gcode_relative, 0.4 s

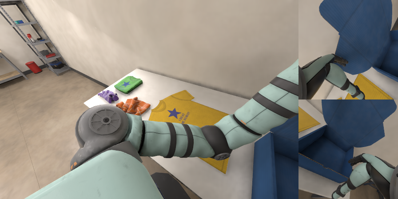R 371 -323 218, -1 1 -100, 100 0 -1, 81, tips 13 -10 103, 18 89 104, 3 90 105. L 549 5 332, -1 1 -100, -100 0 1, 81, tips 13 10 103, 18 -89 104, 3 -89 105. Base. Head 55 40. Camera 111 58 578, 36 63 -69, 81 -57 -11

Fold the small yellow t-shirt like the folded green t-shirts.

T1 G91 G1 X-2.8 Y3.9 Z2.2 A-0.1 B-0.1 C0.0 S80.6
T2 G91 G1 X-3.2 Y4.1 Z1.5 A-0.2 B-0.1 C0.0 S80.6
M100 (base) -59.3 53.1 10.8
